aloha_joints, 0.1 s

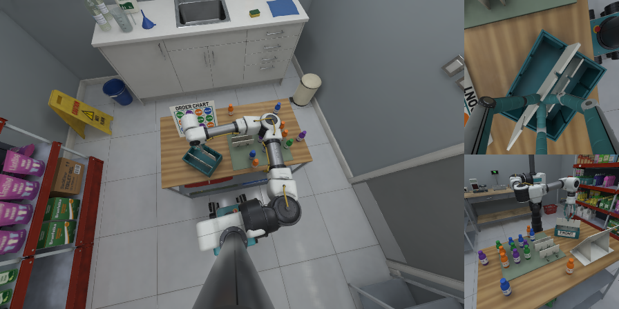R joints 87 17 -84 111 87 -96 -41, 487 76 953, 0 0 -100, -70 71 1, 0, tips 0 -8 199, 4 3 199, -5 3 198. Torso joints 354. Base. Camera 64 -18 1854, 36 -9 -93, -24 -97 0
[1.517, 0.291, -1.470, 1.931, 1.517, -1.671, -0.714, 0.00, 0.000, -0.008, 0.199, 0.004, 0.003, 0.199, -0.005, 0.003, 0.198, 0.354, 0.000, 0.000, 0.000]

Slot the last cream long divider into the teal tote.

[1.508, 0.300, -1.495, 1.945, 1.490, -1.641, -0.744, 0.10, 0.000, 0.011, 0.191, -0.013, -0.015, 0.188, 0.010, -0.011, 0.190, 0.355, 0.000, 0.000, 0.000]
